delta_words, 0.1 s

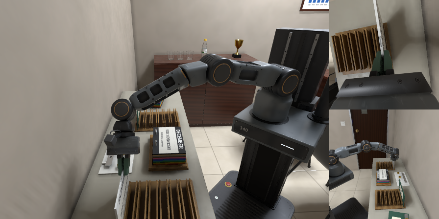R -131 441 433, 2 80 -60, -100 0 -4, 5. Base. Camera 569, 0 46 89, 100 1 0

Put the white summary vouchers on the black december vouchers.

R up 16 away 3 tipaway 0 close 5
